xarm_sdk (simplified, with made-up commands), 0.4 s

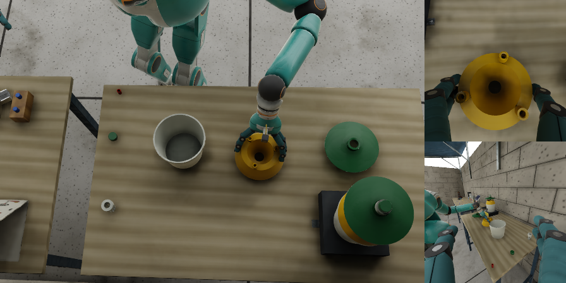R 346 -157 385, 20 98 -7, 98 -19 2, 126, tips 0 -75 146, 12 74 147, -12 74 147. L 378 538 57, 48 11 -87, 24 -97 1, 121, tips 0 70 146, 12 -66 148, -12 -70 147. Base. Camera 769 611 1318, -27 -17 -95, -41 91 -4
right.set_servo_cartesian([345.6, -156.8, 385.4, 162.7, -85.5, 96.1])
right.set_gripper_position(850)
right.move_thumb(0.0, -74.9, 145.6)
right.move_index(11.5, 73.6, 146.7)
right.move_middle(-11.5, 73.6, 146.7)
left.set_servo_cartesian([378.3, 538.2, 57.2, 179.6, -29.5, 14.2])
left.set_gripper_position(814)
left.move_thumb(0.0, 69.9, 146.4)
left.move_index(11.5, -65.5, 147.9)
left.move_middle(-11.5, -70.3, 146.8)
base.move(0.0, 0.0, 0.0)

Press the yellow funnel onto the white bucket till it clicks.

right.set_servo_cartesian([345.3, -157.0, 385.7, 162.2, -85.5, 96.6])
left.set_servo_cartesian([381.9, 522.2, 128.3, 179.7, -29.5, 13.2])
left.set_gripper_position(712)
left.move_thumb(0.0, 51.9, 149.8)
left.move_index(11.5, -54.4, 150.0)
left.move_middle(-11.5, -53.9, 149.7)
